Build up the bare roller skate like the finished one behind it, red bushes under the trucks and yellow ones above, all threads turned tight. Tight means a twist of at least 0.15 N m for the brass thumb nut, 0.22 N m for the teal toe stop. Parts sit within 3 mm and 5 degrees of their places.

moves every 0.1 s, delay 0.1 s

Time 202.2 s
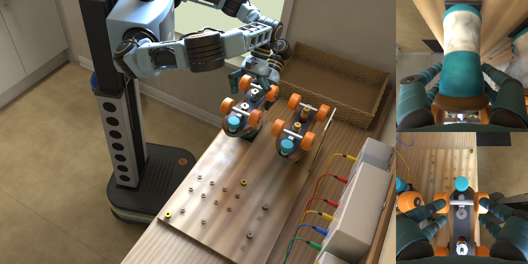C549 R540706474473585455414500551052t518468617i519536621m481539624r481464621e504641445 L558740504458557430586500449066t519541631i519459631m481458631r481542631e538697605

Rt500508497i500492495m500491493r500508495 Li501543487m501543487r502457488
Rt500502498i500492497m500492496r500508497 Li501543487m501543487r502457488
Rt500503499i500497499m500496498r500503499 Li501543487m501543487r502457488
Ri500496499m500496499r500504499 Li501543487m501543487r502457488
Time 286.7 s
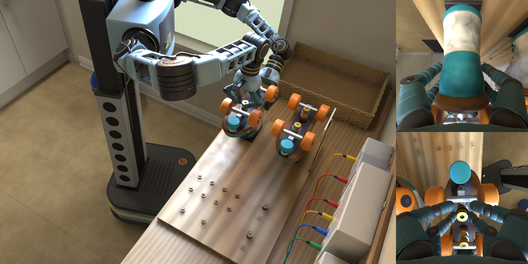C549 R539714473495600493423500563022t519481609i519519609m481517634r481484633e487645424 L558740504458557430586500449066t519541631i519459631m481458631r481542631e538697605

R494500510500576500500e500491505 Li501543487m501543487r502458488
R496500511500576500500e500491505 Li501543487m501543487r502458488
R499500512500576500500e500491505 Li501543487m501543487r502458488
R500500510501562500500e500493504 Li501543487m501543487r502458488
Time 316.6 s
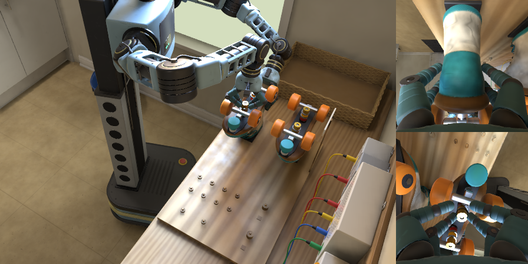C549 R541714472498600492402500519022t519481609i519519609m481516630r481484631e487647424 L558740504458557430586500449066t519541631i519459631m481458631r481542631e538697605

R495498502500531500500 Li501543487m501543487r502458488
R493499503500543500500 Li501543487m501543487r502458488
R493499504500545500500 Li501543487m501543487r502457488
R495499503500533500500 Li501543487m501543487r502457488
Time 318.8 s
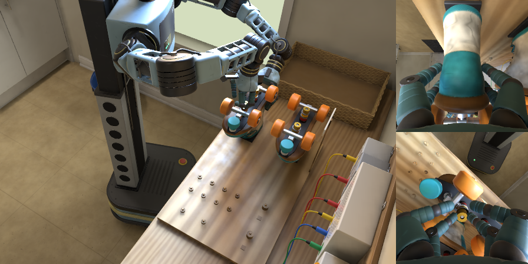C549 R537714475491600498483500599022t519481609i519519609m481516630r481485630e487644426 L558740504458557430586500449066t519541631i519459631m481458631r481542631e538697605

R499499507500542500500 Li501543487m501543487r502457488
R500498507500544500500 Li501543487m501543487r502457488
R500498505500532500500 Li501543487m501543487r502458488
Li501543487m501543487r502458488
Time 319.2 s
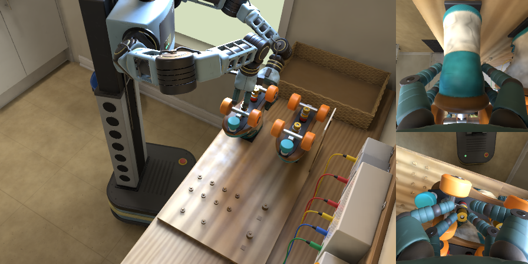C549 R538714477492600502528500596022t519481609i519519609m481516630r481485630e487643426 L558740504458557430586500449066t519541631i519459631m481458631r481542631e538697605

Li501543487m501543487r502458488
Li501543487m501543487r502458488
Li501543487m501543487r502458488
Li501543487m501543487r502458488
Rm500509500r500488500 Li501543487m501543487r502458488
Rm500512499r500489499 Li501543487m501543487r502458488
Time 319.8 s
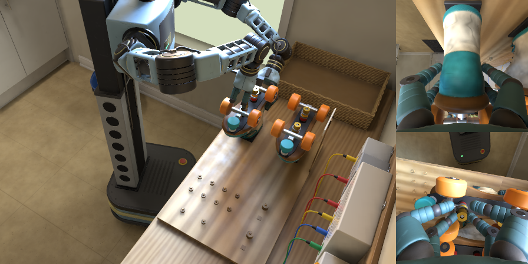C549 R538714478492600503536500593022t519481609i519519609m481516630r481485630e486642426 L558740504458557430586500449066t519541631i519459631m481458631r481542631e538697605

Rr500490498 Li501543487m501543487r502458488
R499500501500501500500m500507500r500494500 Li501543487m501543487r502458488
Rm500499501r500500501 Li501543487m501543487r502458488
Rm500496501r500503502 Li501543487m501543487r502458488
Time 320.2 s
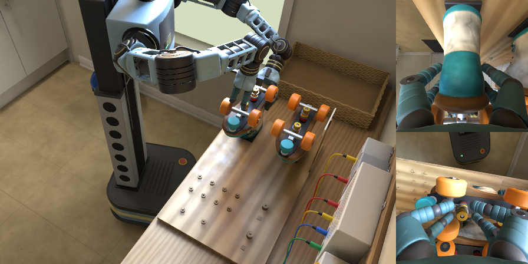C549 R538714478492600503536500593022t519481609i519519609m481527630r481474629e486642426 L558740504458557430586500449066t519541631i519459631m481458631r481542631e538697605

Rm500496501 Li501543487m501543487r502458488
Li501543487m501543487r502458488
Li501543487m501543487r502458488
Li501543487m501543487r502458488
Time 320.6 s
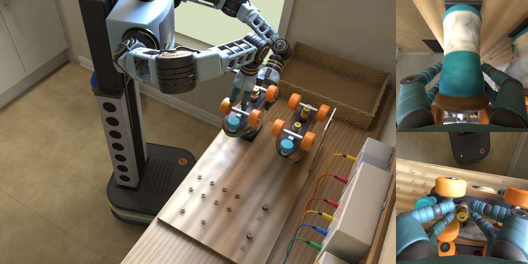C549 R538714478492600503537500593022t519481609i519519609m481523631r481477631e486642426 L558740504458557430586500449066t519541631i519459631m481458631r481542631e538697605

Li501543487m501543487r502458488
Li501543487m501543487r502458488
Li501543487m501543487r502458488
Li501543487m501543487r502458488
R498499500500496500500 Li501543487m501543487r502458488
R498499497500479500500e501500500 Li501543487m501543487r502458488
R498499494500458500500 Li501543487m501543487r502458488
R499500492500442500500 Li501543487m501543487r502458488
R500500491500436500500 Li501543487m501543487r502458488
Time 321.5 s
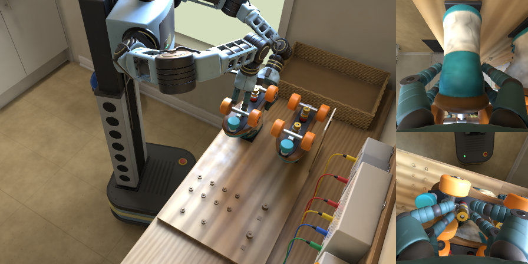C549 R537714477492600502518500598022t519481609i519519609m481523631r481477631e486642426 L558740504458557430586500449066t519541631i519459631m481458631r481542631e538697605

R502500491500435500500 Li501543487m501543487r502458488
R503499492500435500500e501506498 Li501543487m501543487r502458488
R505499493500434500500e502505499 Li501543487m501543487r502458488
R506499495500434499500e502505499 Li501543487m501543487r502458488
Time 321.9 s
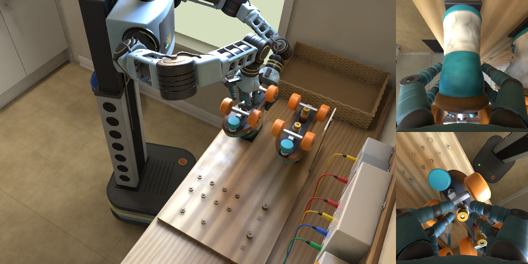C549 R538714474492600496446499584022t519481609i519519609m481523631r481477631e487646425 L558740504458557430586500449066t519541631i519459631m481458631r481542631e538697605

R507500496500434499500e501505498 Li501543487m501543487r502458488
R507500498500438500500 Li501543487m501543487r502458488
R505500499500456500500 Li501543487m501543487r502458488
R502499500500476500500 Li501543487m501543487r502458488
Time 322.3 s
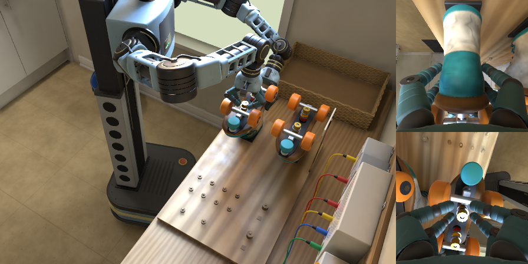C549 R541714472498600492403499523022t519481609i519519609m481523631r481477631e487647424 L558740504458557430586500449066t519541631i519459631m481458631r481542631e538697605

Li501543487m501543487r502458488
Li501543487m501543487r502458488
Li501543487m501543487r502458488
Li501543487m501543487r502458488
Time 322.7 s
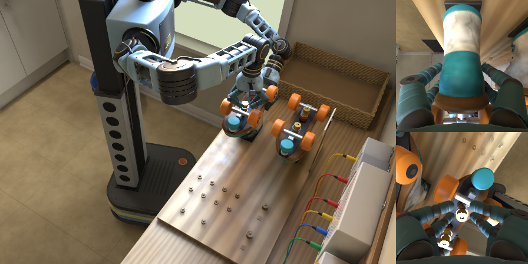C549 R542714471499600492400499502022t519481609i519519609m481523631r481477631e487648424 L558740504458557430586500449066t519541631i519459631m481458631r481542631e538697605

Rm500489500r500512500 Li501543487m501543487r502458488
Rm500480493r500520493 Li501543487m501543487r502458488
Rm500480493r500520493 Li501543487m501543487r502458488
Rm500481492r500519492 Li501543487m501543487r502458488
Rm500481491r500519491 Li501543487m501543487r502458488
Li501543487m501543487r502458488
Li501543487m501543487r502458488
Li501543487m501543487r502458488
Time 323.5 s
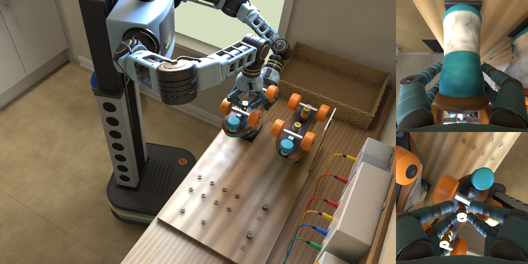C549 R542714471499600492400499502022t519481609i519519609m481516630r481484630e487648424 L558740504458557430586500449066t519541631i519459631m481458631r481542631e538697605

Rm500481492 Li501543487m501543487r502458488
Li501543487m501543487r502458488
Li501543487m501543487r502458488
Li501543487m501543487r502458488
Li501543487m501543487r502458488
Li501543487m501543487r502458488
R499499501500501500500 Li501543487m501543487r502458488
R498499501500510500500 Li501543487m501543487r502458488
R497499501500517500500 Li501543487m501543487r502458488
R497499501500517500500 Li501543487m501543487r502458488
Li501543487m501543487r502458488
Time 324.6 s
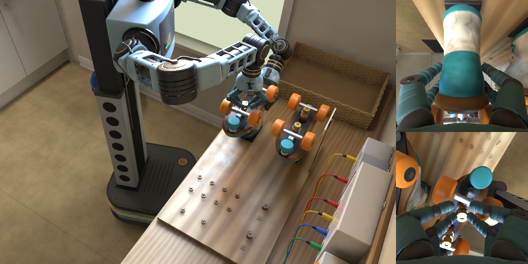C549 R541714471498600492401499511022t519481609i519519609m481516630r481485630e487648424 L558740504458557430586500449066t519541631i519459631m481458631r481542631e538697605

Li501543487m501543487r502458488
Li501543487m501543487r502458488
Li501543487m501543487r502458488
Li501543487m501543487r502458488
R498499501500506499500 Li501543487m501543487r502458488
